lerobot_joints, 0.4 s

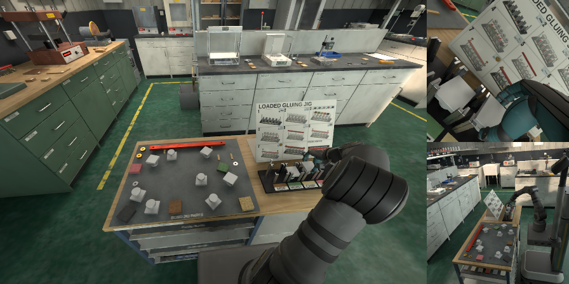R joints 54 24 3 96 41 42 -78, 431 -323 84, 0 -1 -100, 100 -1 0, 45, tips 13 9 105, 18 67 105, 4 67 105. Torso joints 372. Base. Camera 23 149 631, 74 -8 -67, -10 -99 0
{"j1.pos": 53.7, "j2.pos": 24.2, "j3.pos": 2.8, "j4.pos": 95.7, "j5.pos": 41.5, "j6.pos": 42.1, "j7.pos": -78.1, "grip.pos": 56, "thumb_x.pos": 12.6, "thumb_y.pos": 9.4, "thumb_z.pos": 104.5, "index_x.pos": 17.7, "index_y.pos": 66.7, "index_z.pos": 105.5, "middle_x.pos": 3.7, "middle_y.pos": 67.3, "middle_z.pos": 105.4, "t1.pos": 371.6, "forward.pos": 0.0, "left.pos": 0.0, "turn_left.pos": 0.0}

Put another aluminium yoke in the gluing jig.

{"j1.pos": 54.2, "j2.pos": 25.9, "j3.pos": 3.5, "j4.pos": 96.6, "j5.pos": 42.8, "j6.pos": 40.1, "j7.pos": -80.2, "grip.pos": 37, "thumb_x.pos": 14.0, "thumb_y.pos": 27.6, "thumb_z.pos": 101.6, "index_x.pos": 17.8, "index_y.pos": 56.9, "index_z.pos": 104.0, "middle_x.pos": 2.9, "middle_y.pos": 61.2, "middle_z.pos": 103.3, "t1.pos": 371.7, "forward.pos": 0.0, "left.pos": 0.0, "turn_left.pos": 0.0}
